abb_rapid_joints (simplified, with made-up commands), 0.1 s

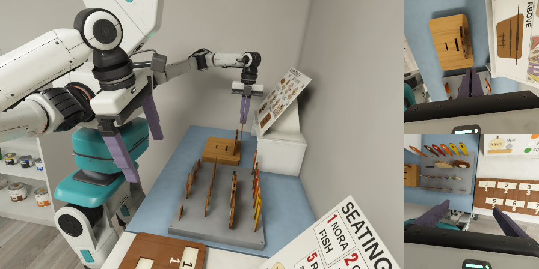R joints 135 83 -93 125 -57 102 -129, 313 -294 280, 17 26 -95, 3 -97 -26, 128. L joints 115 50 -103 90 -74 95 -48, 492 296 192, 1 -1 -100, 100 6 1, 3. Torso joints 379. Base. Camera 529 -724 531, -19 90 -39, 97 24 7
T_ROB_R: MoveAbsJ [134.8,82.8,-93.3,124.7,-57.0,101.6,-129.5], v10, fine, tool0;
T_ROB_R: g_MoveTo 128.0;
T_ROB_L: MoveAbsJ [114.5,50.4,-103.2,89.7,-74.5,95.4,-47.9], v10, fine, tool0;
T_ROB_L: g_MoveTo 3.0;
Set_torso [379.4];
Set_base [0.0,0.0,0.0];

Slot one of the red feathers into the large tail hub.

T_ROB_R: MoveAbsJ [134.8,82.7,-93.3,124.8,-57.1,101.6,-129.4], v10, fine, tool0;
T_ROB_L: MoveAbsJ [114.2,59.3,-100.3,85.4,-70.5,96.9,-58.8], v400, fine, tool0;
T_ROB_L: g_MoveTo 0.2;
Set_base [0.0,-0.1,0.0];
